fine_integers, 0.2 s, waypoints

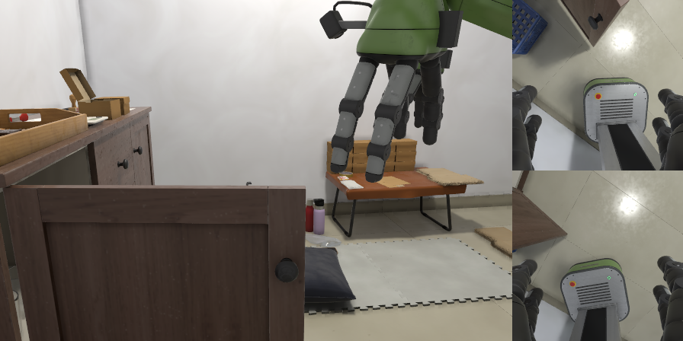R 425 -155 843, 8 6 -100, -19 -98 -7, 126, tips 18 -74 147, 18 74 147, -18 74 147, -18 -74 147. L 336 186 858, 10 -10 -99, -5 -99 9, 126, tips 18 74 147, 18 -74 147, -18 -74 147, -18 74 147. Camera 188 596 932, 61 -75 -23, -78 -63 -2
42454,-15550,84262,-30619,2968,-1191,12610,1842,-7381,14669,1842,7362,14675,-1842,7362,14675,-1842,-7362,14675,33594,18620,85808,30407,-623,1483,12610,1842,7402,14656,1842,-7410,14652,-1842,-7410,14652,-1842,7410,14652

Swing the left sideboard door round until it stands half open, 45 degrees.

42435,-15599,84214,-30619,2968,-1191,12610,1842,-7381,14669,1842,7362,14675,-1842,7362,14675,-1842,-7362,14675,33668,18620,85766,30407,-623,1483,12610,1842,7402,14656,1842,-7410,14652,-1842,-7410,14652,-1842,7410,14652
